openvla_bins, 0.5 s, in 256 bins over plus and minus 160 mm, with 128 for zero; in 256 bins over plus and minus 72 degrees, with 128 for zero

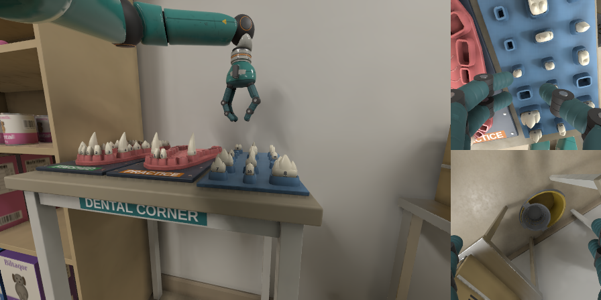R 293 -120 76, 0 99 14, -70 -10 71, 126, tips 0 -75 146, 12 74 147, -12 74 147. L 45 -103 458, 0 99 15, 87 7 -48, 26, tips 0 22 145, 12 -21 146, -12 -21 146. Base. Head 46 8. Camera 88, 0 -99 -14

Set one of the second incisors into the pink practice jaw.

128 128 128 128 128 128 255 128 128 128 128 128 128 128 128 128 187 156 164 128 217 141 54 128 128 128 128 128 128 128 128 128 128 128 128 128 128
